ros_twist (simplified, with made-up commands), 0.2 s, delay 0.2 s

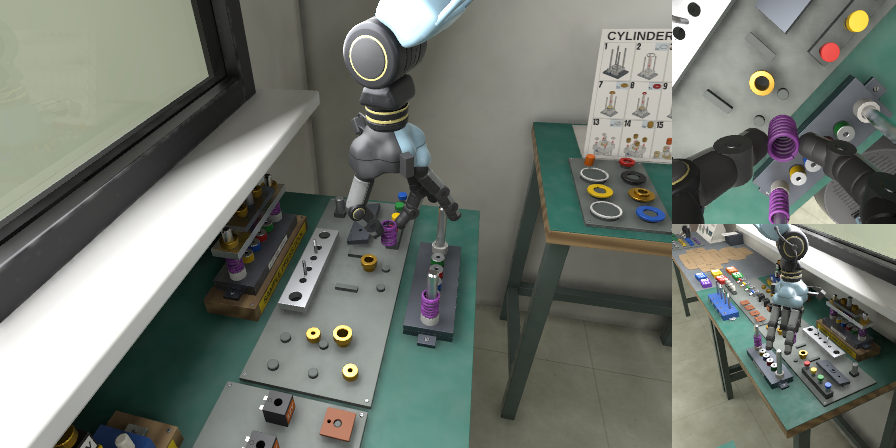R 806 -46 121, -1 -3 -100, -68 -73 3, 21, tips 0 -24 176, 30 104 172, 0 21 178, -30 104 172. Camera 610 511 561, 37 -71 -60, -90 -42 -7

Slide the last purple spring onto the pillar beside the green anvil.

twist: {linear: {x: -0.109, y: -0.120, z: 0.074}, angular: {x: -0.03, y: 0.00, z: -0.34}}
gripper: {position: 0.007}
thumb: {thumb_x: 0.000, thumb_y: 0.000, thumb_z: 0.000}
index: {index_x: 0.000, index_y: -0.018, index_z: 0.008}
middle: {middle_x: 0.000, middle_y: 0.000, middle_z: 0.000}
ring: {ring_x: 0.000, ring_y: 0.002, ring_z: -0.007}
